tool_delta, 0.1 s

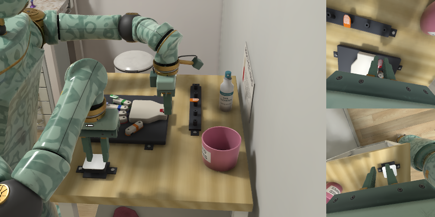R -162 624 717, 1 100 1, -100 0 8, 27. L 3 655 954, 2 100 0, -7 0 -100, 15. Base. Camera 725, -1 57 82, 100 2 0

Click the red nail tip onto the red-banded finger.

R500500500500500500500 L443503500500498499495 B500500500
